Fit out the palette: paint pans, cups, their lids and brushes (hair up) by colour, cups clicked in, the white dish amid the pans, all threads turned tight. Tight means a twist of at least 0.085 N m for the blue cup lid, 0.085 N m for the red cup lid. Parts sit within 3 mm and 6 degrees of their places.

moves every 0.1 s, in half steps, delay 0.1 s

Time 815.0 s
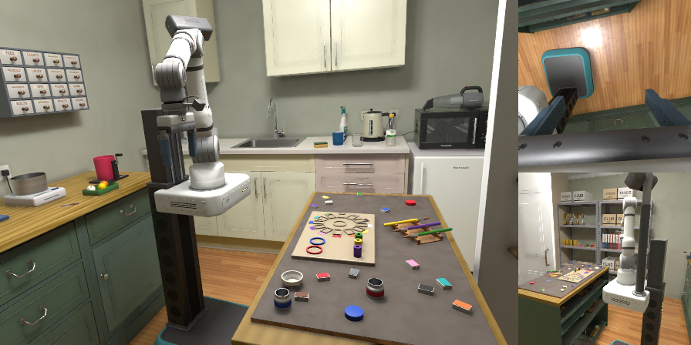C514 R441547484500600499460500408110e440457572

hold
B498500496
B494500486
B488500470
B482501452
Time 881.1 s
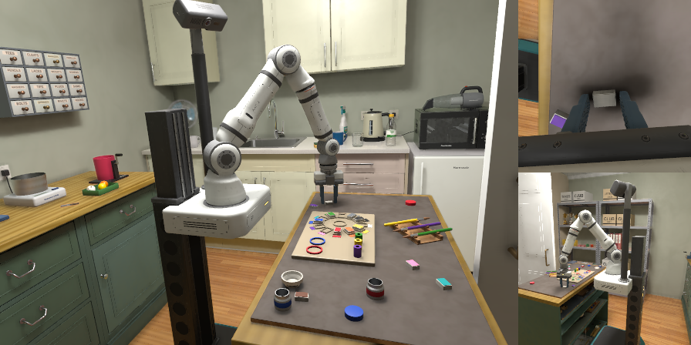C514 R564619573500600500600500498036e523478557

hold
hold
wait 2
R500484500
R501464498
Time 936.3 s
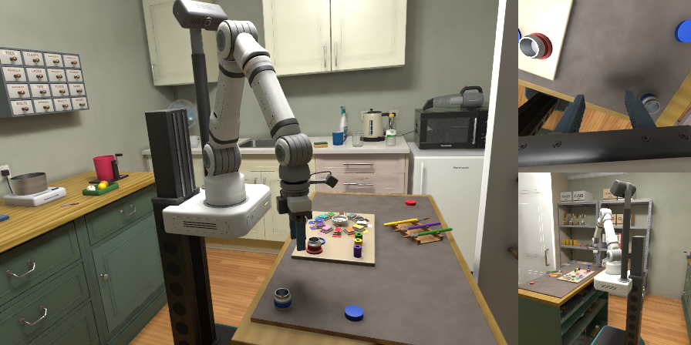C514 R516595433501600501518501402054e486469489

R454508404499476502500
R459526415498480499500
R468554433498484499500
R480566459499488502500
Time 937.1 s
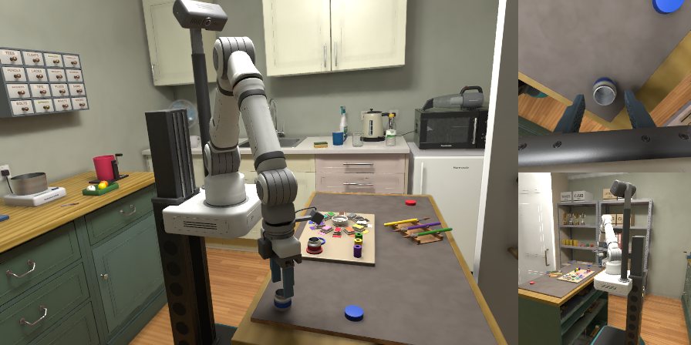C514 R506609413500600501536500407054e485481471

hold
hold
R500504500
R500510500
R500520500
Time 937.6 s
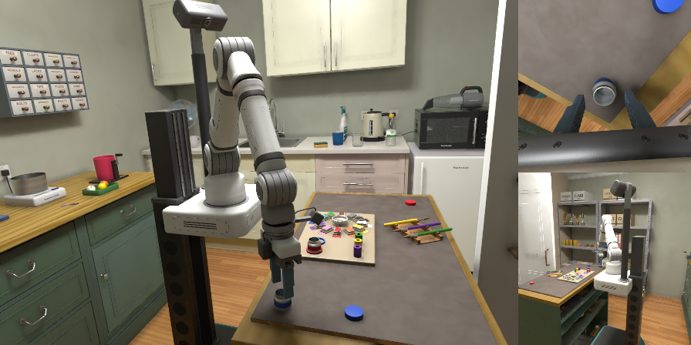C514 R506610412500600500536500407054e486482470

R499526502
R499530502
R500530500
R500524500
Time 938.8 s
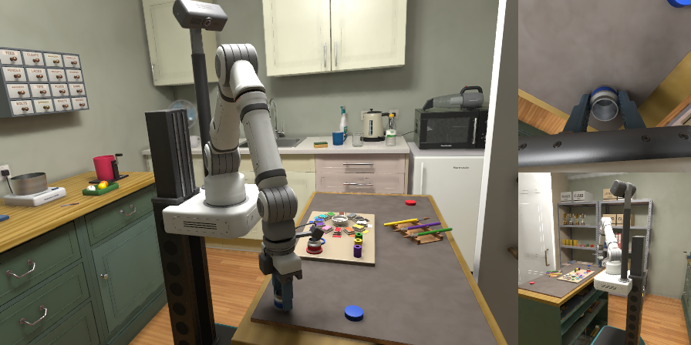C514 R506618413500600500536500407038e487486466

hold
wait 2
R498484499
R500462500
R501430503
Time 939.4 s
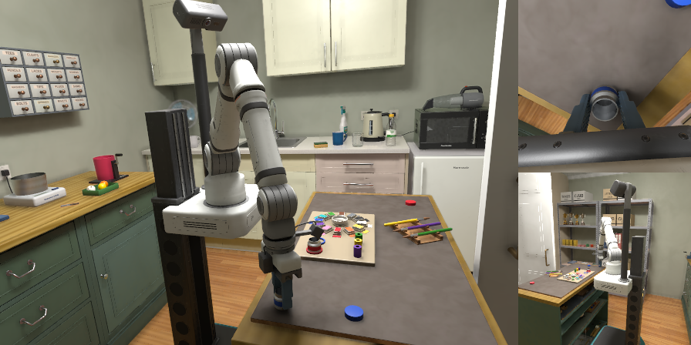C514 R506616412500600500536500407037e487486467

R504406506
R506392514
R510394525
R520406546
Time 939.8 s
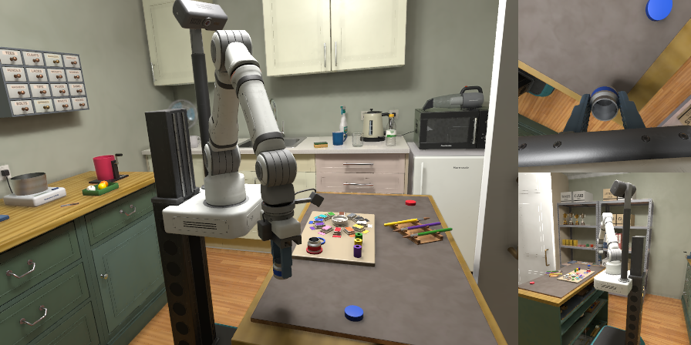C514 R507594415500600500536500407037e483473481

R531424564
R539454584
R544482596
R546496601
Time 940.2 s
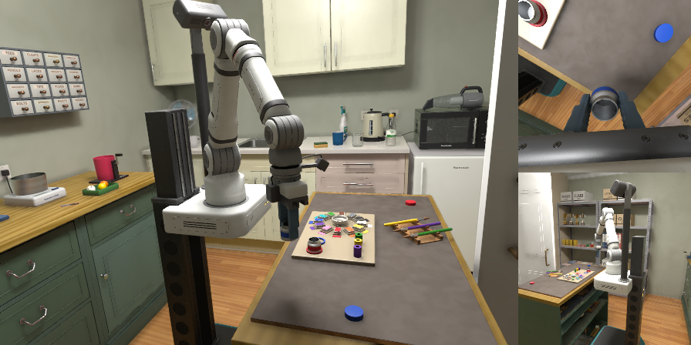C514 R513583429500600500536500407037e482467493

R545498603
R545500603
R548500602
R548500602
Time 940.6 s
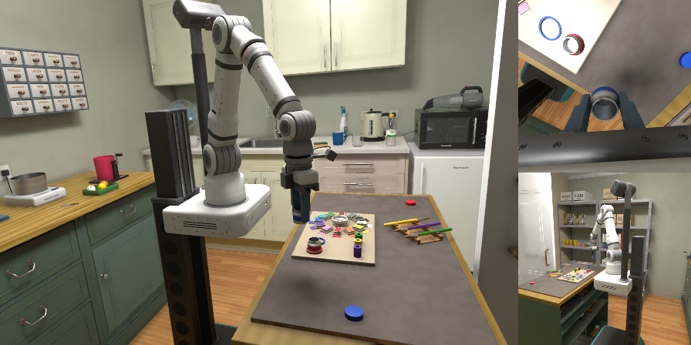C514 R523583451500600500536500407037e483462505

R546502601
R544512600
R543530593
R534560575
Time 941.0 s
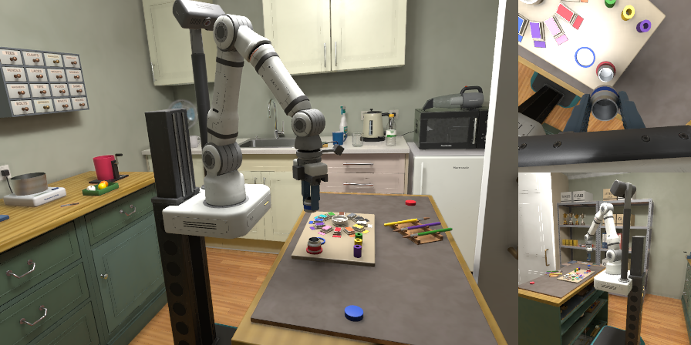C514 R533586474500600500536500407037e485460516

R525586553
R515602532
R509600518500500500500
R503578508
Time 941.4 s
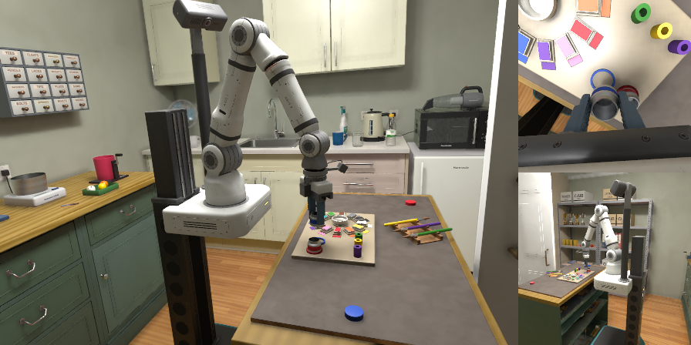C514 R537605483500600500536500407037e500466509

R499552502
R500524500
R500508500
hold
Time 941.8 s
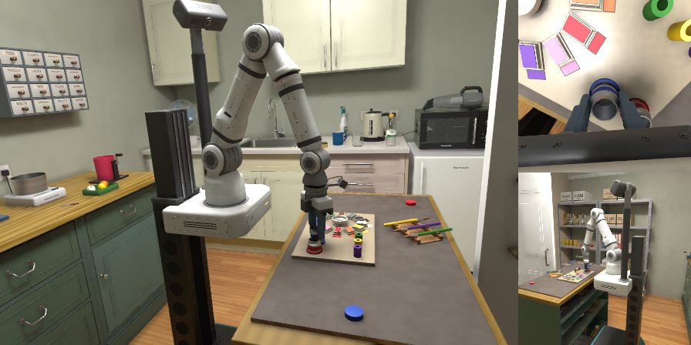C514 R537612483500600500536500407037e505469505

hold
R500500500
R502504501
R502508501
R500510500
R500508500
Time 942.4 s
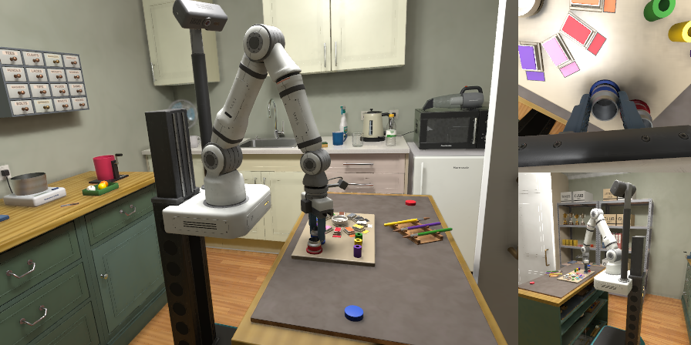C514 R537613483500600500536500407037e506470505

R500508500
hold
hold
hold
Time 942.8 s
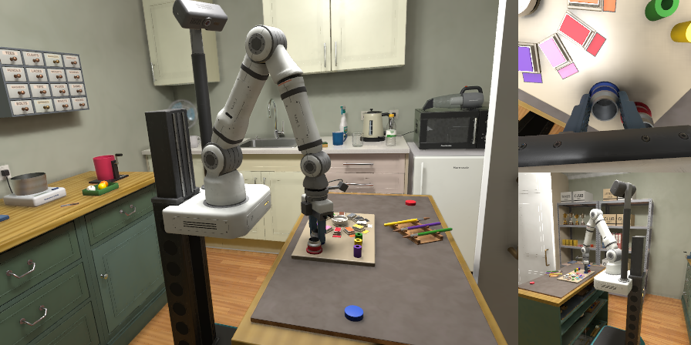C514 R537615483500600500536500407037e507471504

R500500500500500500510
R500500500500500500507
hold
hold
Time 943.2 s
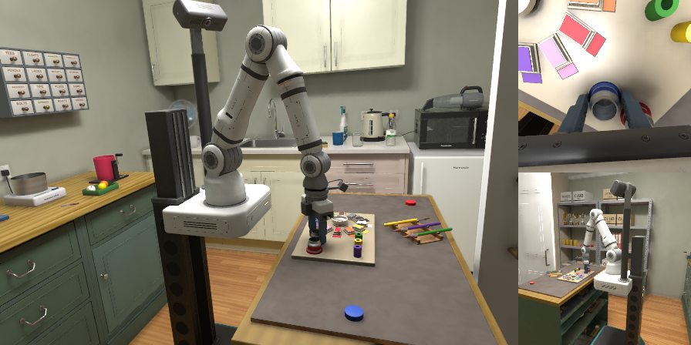C514 R537615483500600500536500407047e507471504

R500498500
R500484500
R504466502
R518446513500498500500
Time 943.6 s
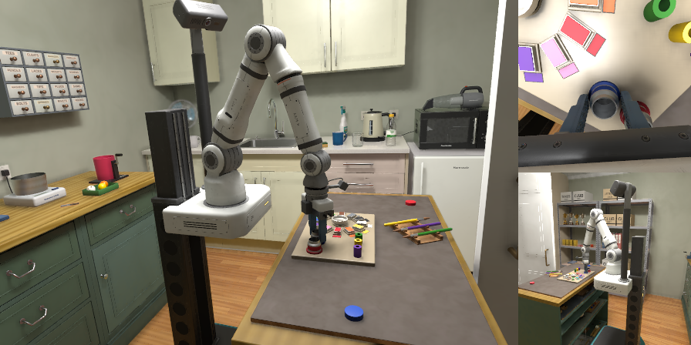C514 R538613483500600500536500407044e506470504

R539436528500494500509
R562450546500488500500
R578472559500484500500
R588490561500482500500
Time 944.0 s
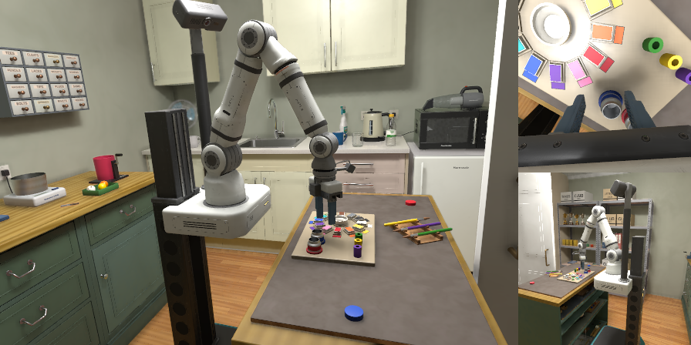C514 R547602490501600500541499409053e502465513

R590498562502480501500
R587502563502480501500
R589502564500480500500
R589500564501480498500
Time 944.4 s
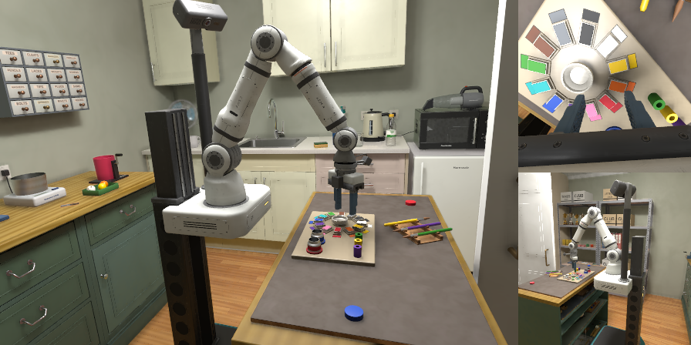C514 R568601505500600500555500417053e513470521

R589500564501480498500
R587500563501480498500
R589500564501478498500
R589500564500478500500
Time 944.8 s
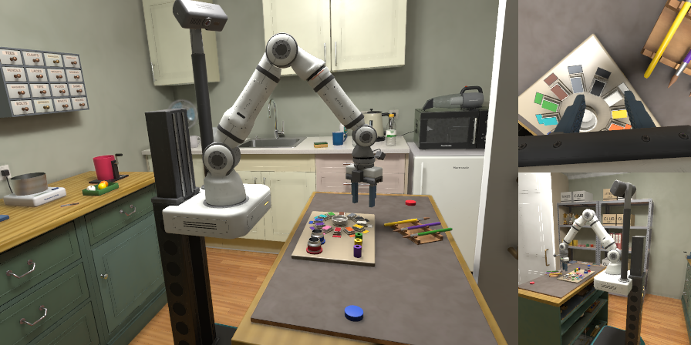C514 R584601517500600500566500424053e521474525

R587500563500480500500
R587500563503480499500
R587500563503480499500
R589500564500480500500
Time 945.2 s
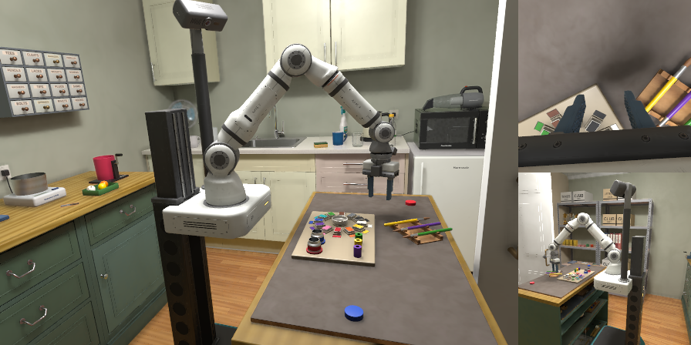C514 R603601531500600500576500435053e531481531

R589500564500480500500
R589500564501480498500
R587500563501480498500
R587504563501480498500
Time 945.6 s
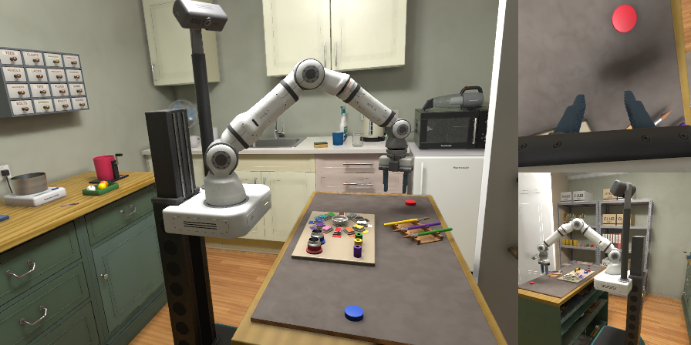C514 R621601544500600500585500447053e541492538

R585510562501482498500
R576532553501486498500
R561550544500490500500
R536554527
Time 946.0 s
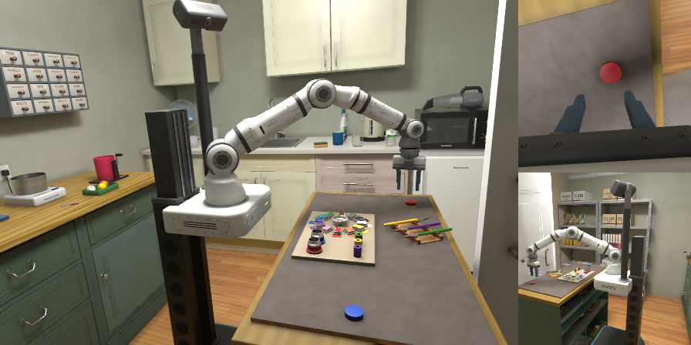C514 R638606556499600500591501458053e552509545

R515542510
R503520499
R498506499
hold
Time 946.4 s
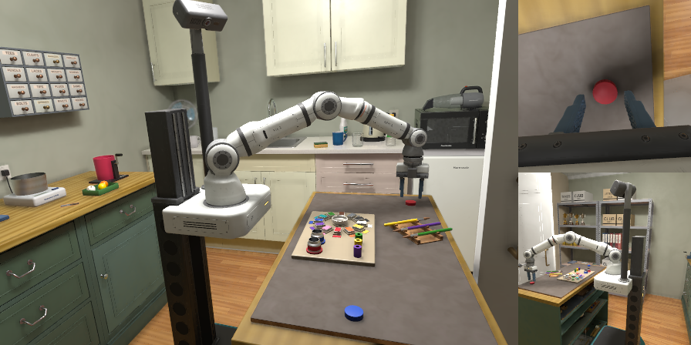C514 R641613559499600500591501459053e557519547

hold
hold
hold
R501506498
R501512498
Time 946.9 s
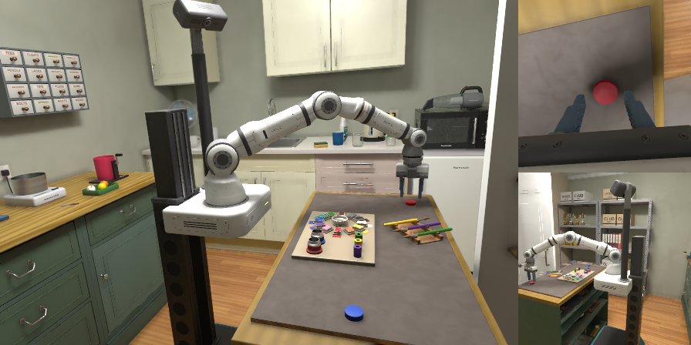C514 R641613559500600500591500459053e556519547

R501522498
R500526500501500498500
R498524499
R498516499
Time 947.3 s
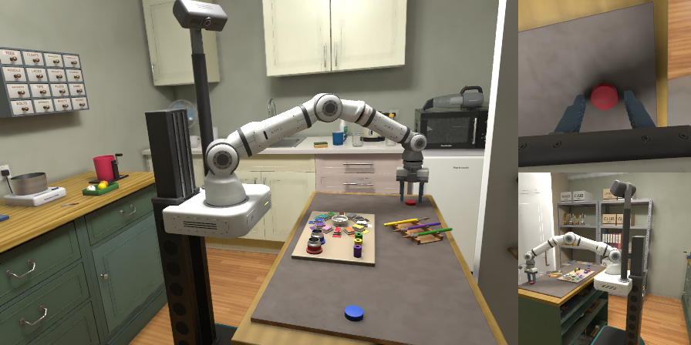C514 R641618559500600500591500459053e557521547

R500508500
hold
hold
R498498499500500500476
hold
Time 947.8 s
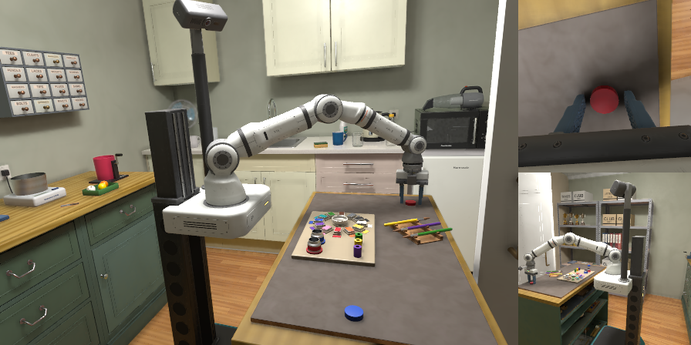C514 R641619559500600501591500459053e558522547

hold
hold
hold
hold
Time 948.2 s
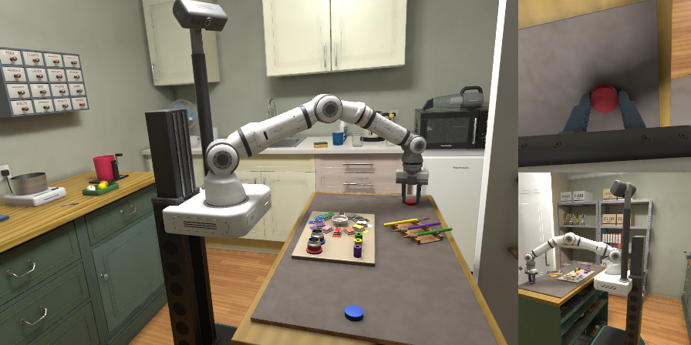C514 R641619559500600501591500459038e558522547

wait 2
R500484500
R498462499
R488432492500496500500
R474416480500492500500
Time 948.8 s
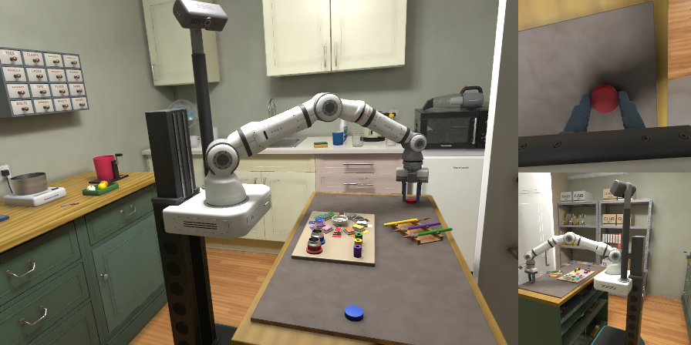C514 R641616558500600501591500459037e557519546

R451426460500488500500
R428450442499482502500
R417476432499478502500
R415492429500476500500
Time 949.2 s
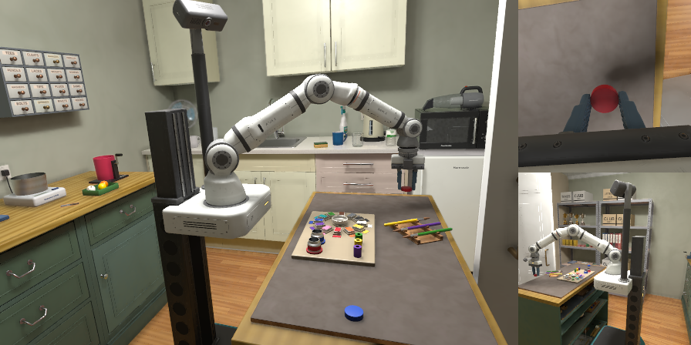C514 R630601549500600500595500469037e546498540

R412500430500476500500
R410500429499476502500
R413498428499476502500
R413498428500474500500
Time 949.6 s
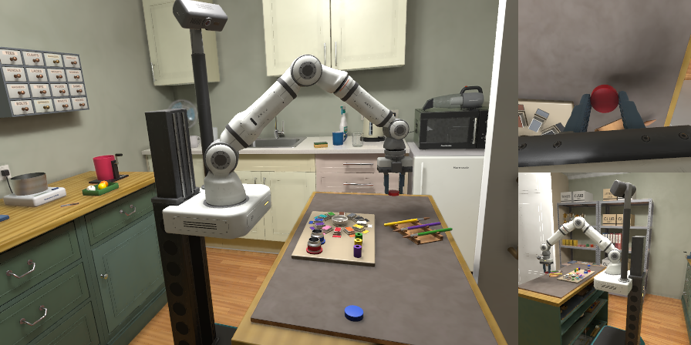C514 R614601536501600500599500484037e538488535

R412500430500474500500
R412500430499476502500
R412500430499476502500
R413500428500476500500
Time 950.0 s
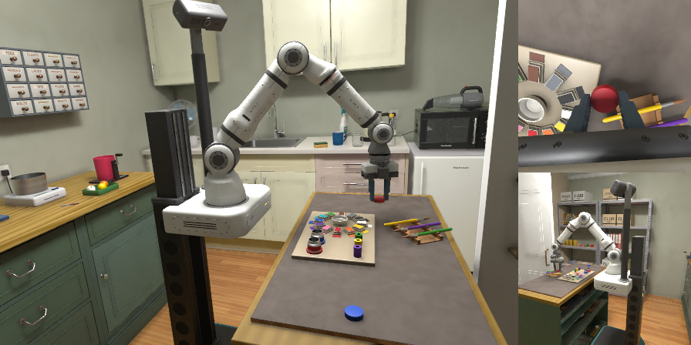C514 R595601521501600500600499502037e528479527

R413498428500476500500
R412498430499476502500
R412500430497474501500
R413500428498474499500
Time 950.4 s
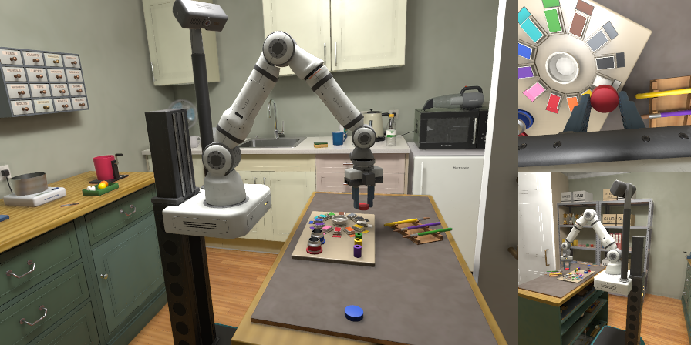C514 R577601505501600501598499520037e517472520

R413500428500476500500
R412500430499476502500
R414500431499476502500
R415500429500476500500
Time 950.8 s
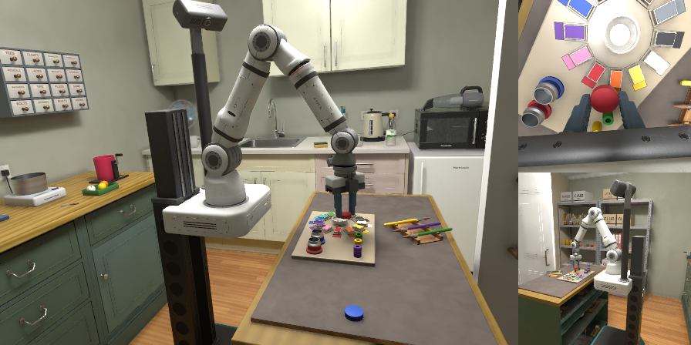C514 R556601488501600500592499540037e505467512

R413500428500478500500
R414504431499482502500
R426514441499488502500
R444526455
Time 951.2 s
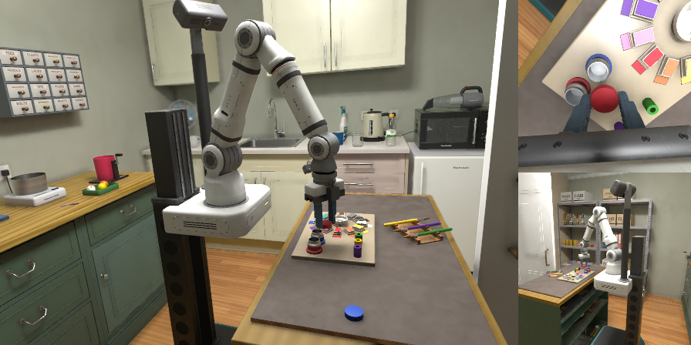C514 R540601475501600501586499552037e499466507

R469526473
R489518490
R501508498498498499500
hold
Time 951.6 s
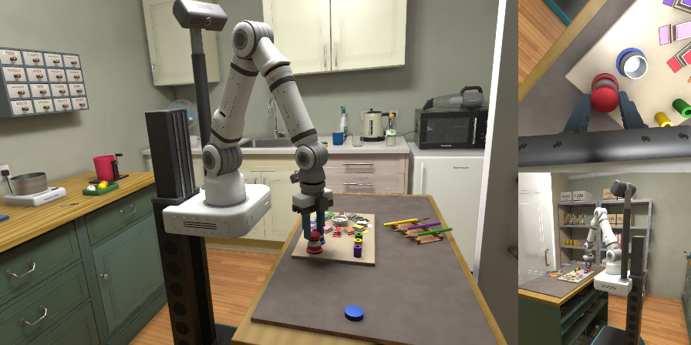C514 R533606469500600501585499553037e498468501

R500500500500500500500
hold
hold
R500502500
hold
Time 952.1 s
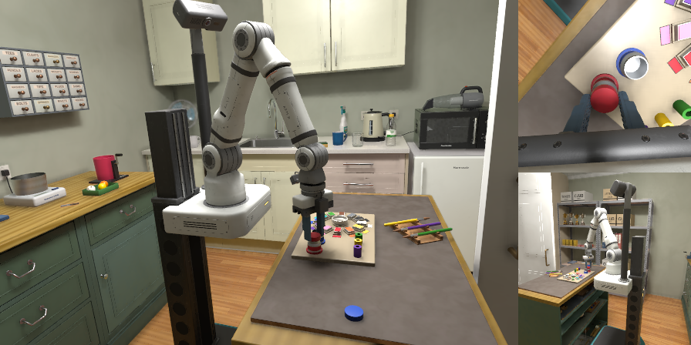C514 R533607469500600500584500554037e498468501

R499504502
R499506502
R500508500
hold
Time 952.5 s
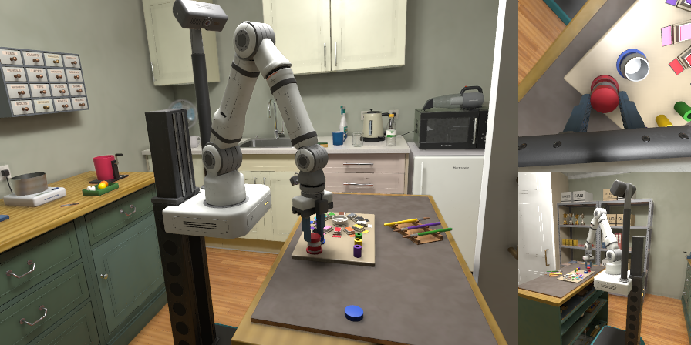C514 R533608469501600500584499554037e499468501

R501504498
hold
hold
R500510500499516502500
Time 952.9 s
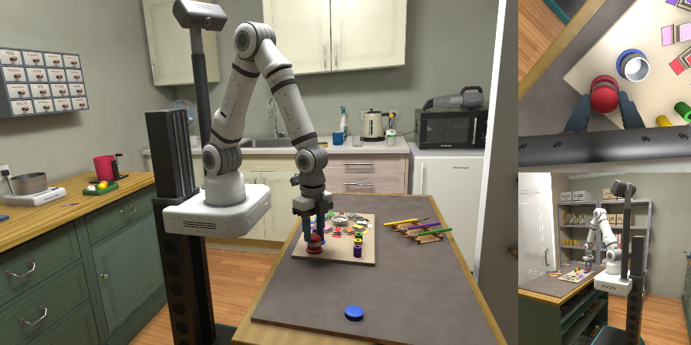C514 R533608469500600500584499554037e499468500

R500512500499536502500
R500514500500566500500
R500514500500594500500
R500514500500608500500
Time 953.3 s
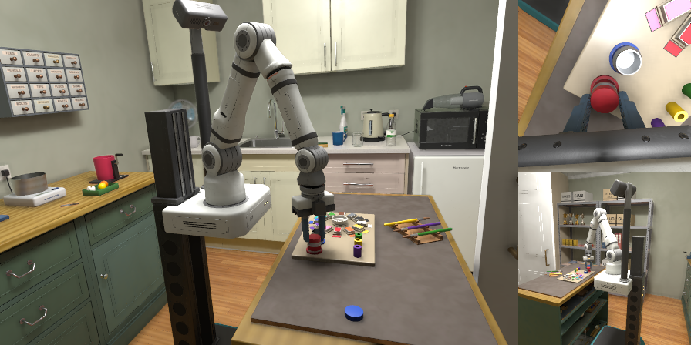C514 R533608469500600500597500523037e500469500

R500514500501610503500
R500512500502610501500
R500512500500612500500
R500512500499612502500
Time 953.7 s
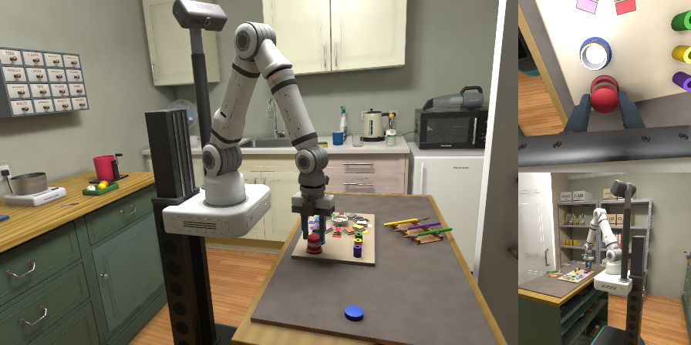C514 R533608469500600500585500447037e500469500

R500512500499612502500
R500512500500610500500
R500512500500610500500
R500512500500612500500
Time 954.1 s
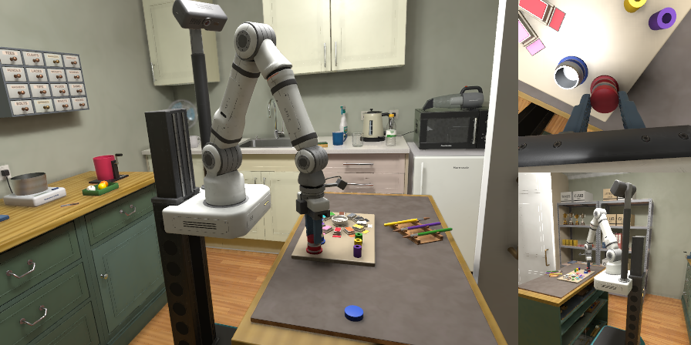C514 R532608469500600500512500401037e500469500

R500512500499612502500
R501512498500612500500
R501512498500612500500
R501512498500610500500
